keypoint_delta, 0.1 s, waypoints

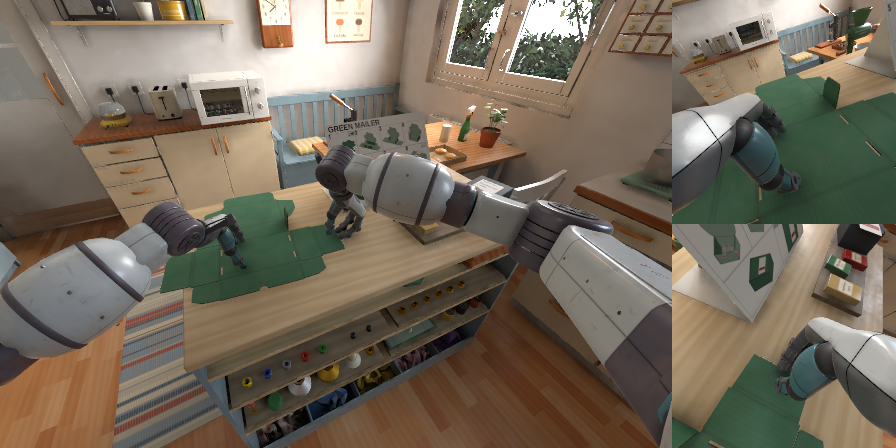R -2 520 643, -43 90 2, 84 39 37, 16, tips 22 40 153, 30 75 154, 6 79 155. L -276 524 556, 28 95 15, 34 5 -94, 82, tips 22 -8 153, 30 -109 155, 6 -111 154. Base. Head -19 38. Camera 549, 0 61 79, 100 0 0

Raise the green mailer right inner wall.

R495501501501501502493498498t500499499i500500500m500497499 L501514500498500505502500497t499500500i500500500m500502501 B500500500 E504501
